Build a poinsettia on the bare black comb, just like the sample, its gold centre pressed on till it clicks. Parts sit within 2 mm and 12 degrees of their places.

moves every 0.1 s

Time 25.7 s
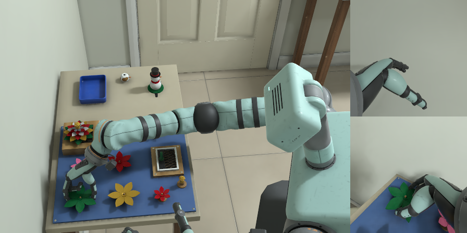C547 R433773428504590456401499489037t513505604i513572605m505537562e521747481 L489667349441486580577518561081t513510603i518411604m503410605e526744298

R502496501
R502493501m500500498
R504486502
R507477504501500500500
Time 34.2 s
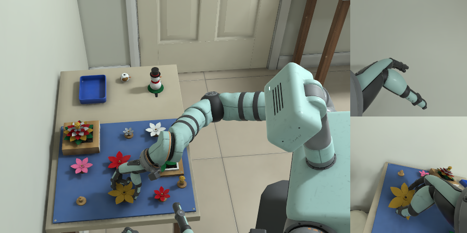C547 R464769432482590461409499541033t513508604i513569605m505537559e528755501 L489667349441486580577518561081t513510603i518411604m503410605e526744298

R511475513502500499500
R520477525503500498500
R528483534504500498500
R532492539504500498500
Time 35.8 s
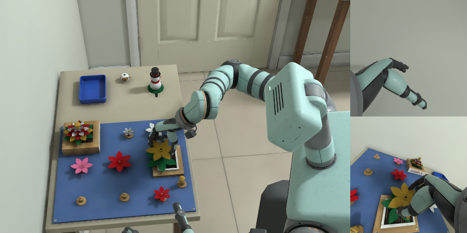C547 R488762463487595472409500541032t513508604i513569605m505537559e544747529 L490667349441486580577518561081t513510603i518411604m503410605e526744298

R502510500
R501511500
R501511500
R501508501
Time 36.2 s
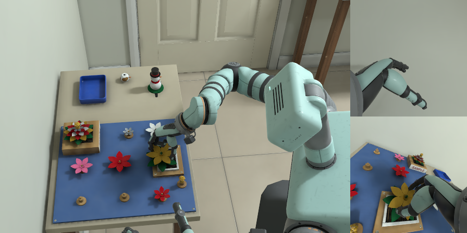C547 R488768463488596473409500541032t513508604i513569605m505537559e545750529 L489667349441486580577518561081t513510603i518411604m503410605e526744298

R501504501
hold
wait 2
Rt500502500i500498500
Rt499500500i500499500
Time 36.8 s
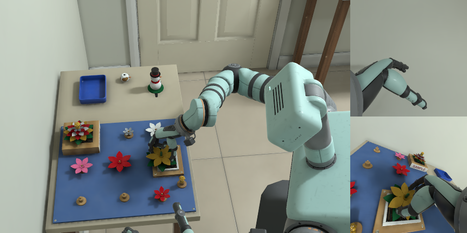C547 R488769463488596473409500541032t513508604i513569605m505537559e546752529 L489667349441486580577518561081t513510603i518411604m503410605e526744298

Rt500499500i500501500
Rt500498500i500502500
Rt500498500i500503500
Rt500497500i500503500
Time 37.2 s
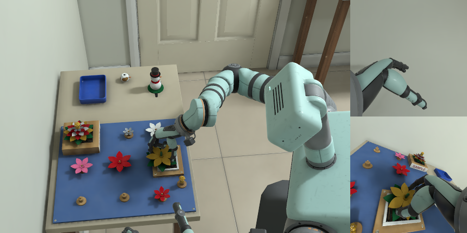C547 R488769463488596473409500541036t512506604i513571605m505537559e546752529 L489667349441486580577518561081t513510603i518411604m503410605e526744298

Rt500496500i500504500m500500501
Rm500500502
Rt501499500m500500503
hold
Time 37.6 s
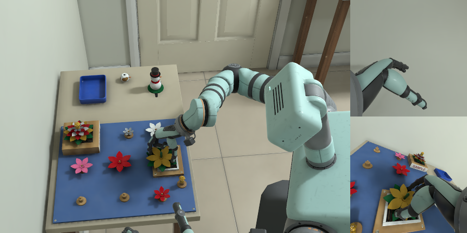C547 R488769463488596473409500541041t513503604i513575605m505536561e546752529 L489667349441486580577518561081t513510603i518411604m503410605e526744298

hold
Rm500500501
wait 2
R502495500t500501500i500499500
R501490500
R499483500499497500500
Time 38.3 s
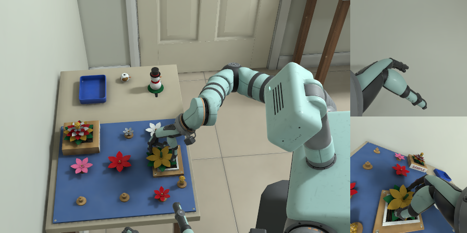C547 R488767463488596473409500541040t513504604i513575605m505536562e545750529 L489667349441486580577518561081t513510603i518411604m503410605e526744298

R494479500498493501500
R482480499497489501500e496505494
R470484498496486501500
R464492498496485502500
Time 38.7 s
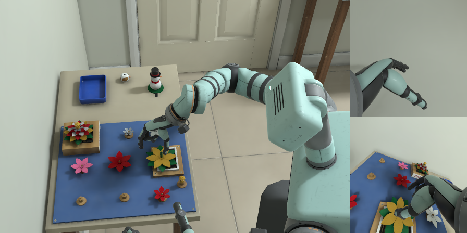C547 R480759462492594468404501526039t513504604i513574605m505536562e543750527 L490667349441486579577518561081t513510603i518411604m503410605e526744298

R462498497496485502500
R462502497495485502500
R464506498495486502500
R471515499496487502500
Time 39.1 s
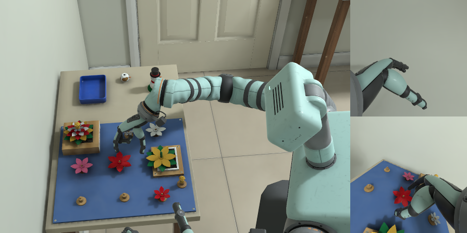C547 R464760460500592460400501504039t513504604i513574605m505536562e538755519 L489667349441486579577518561081t513510603i518411604m503410605e526744298

R480523499496488503500
R490523500497491502500
R498519500
R501512500499499501500
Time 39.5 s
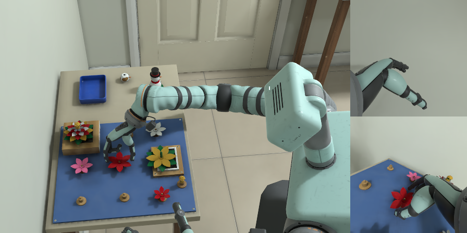C547 R458770460504590457400500490039t513504604i513574605m505536562e538761515 L489667349441486580577518561081t513510603i518411604m503410605e526744298

R501505500
hold
hold
hold
Rt500505500i500494500
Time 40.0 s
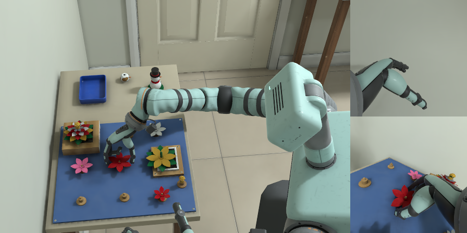C547 R458772460503590456401499490039t513504604i513574605m505536562e539762515 L489667349441486580577518561081t513510603i518411604m503410605e526744298

R502499501
Rt500505500i500495500
R501499501t499504500i500495500
Rt499504500
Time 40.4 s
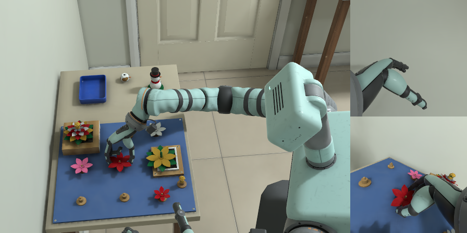C547 R458772460503590457401499490031t513509604i513568605m505536562e539762515 L489667349441486580577518561081t513510603i518411604m503410605e526744298

Rt499500500i500499500
Rt500503500i500497500m500500499
Rm500500498
Rt500504500i500496500m500500497
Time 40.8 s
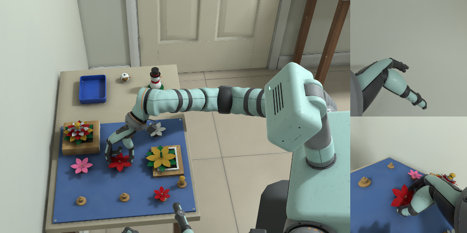C547 R458772460503590456401499490029t513510604i513566605m505537561e539762515 L489667349441486580577518561081t513510603i518411604m503410605e526744298

Rt500504500
R501497501m500500498
R501494501
R502488501501500500500
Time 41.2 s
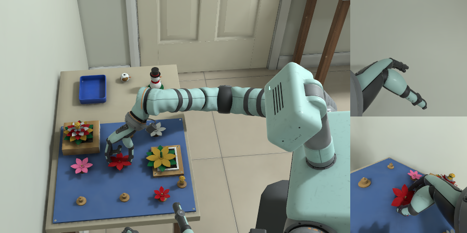C547 R458771460503590456401499490028t513511604i513566605m505537559e539762515 L489667349441486580577518561081t513510603i518411604m503410605e526744298

R504481501
R512477501502500500500e498492504
R523475502504500501500
R532480503504500501500
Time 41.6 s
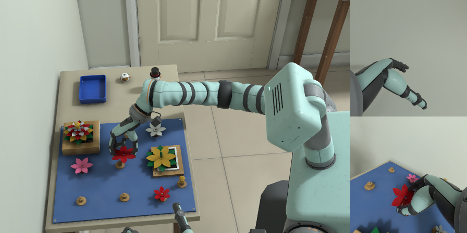C547 R463763460503592460401498490028t513511604i513566605m505537559e539757518 L489667349441486580577518561081t513510603i518411604m503410605e526744298

R539489504504499500500
R542496504504499499500
R541498504504500499500
R535499503503500500500
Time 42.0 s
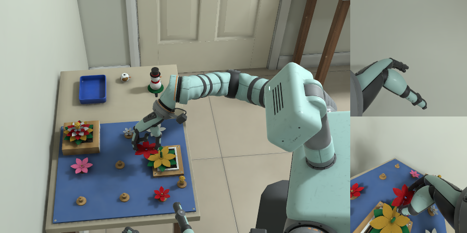C547 R480760462502594466400498490028t513511604i513566605m505537559e546755528 L490667349441486580577518561081t513510603i518411604m503410605e526744298

R528499502502499500500
R519500502502499499500e507501506
R511500501
R505500501
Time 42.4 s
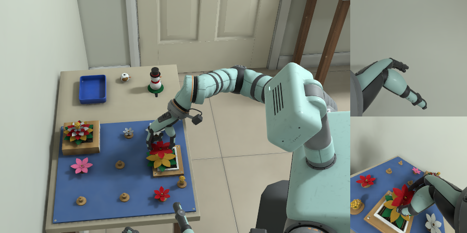C547 R488761463502595469401498490028t513511604i513566605m505537559e550755532 L490667349441486580577518561081t513510603i518411604m503410605e526744298

hold
hold
hold
R501501500501500500500
R501504500502500499500
